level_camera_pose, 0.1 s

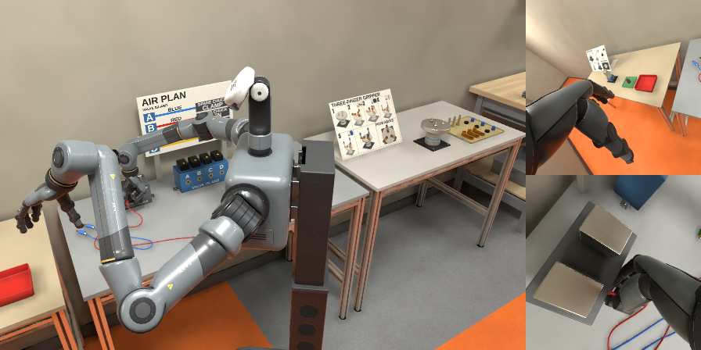R -564 1017 1463, -53 81 -24, 75 58 31, 8, tips 17 34 124, 24 58 125, 6 58 124, -14 42 56. L -503 631 819, 0 100 0, 99 0 -11, 96, tips 17 13 122, 29 -106 123, 6 -107 125, -18 -107 121. Base. Camera 1075, 0 52 85, 100 0 0
R359754616447581476575558531008t500500500i500500500m500500500r500500500 L374658455500600500599500489096t500500500i500500500m500500500r500500500 B500500500

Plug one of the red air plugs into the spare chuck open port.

R358754617446581476575559531000t505526489i499483493m500489495r500499501
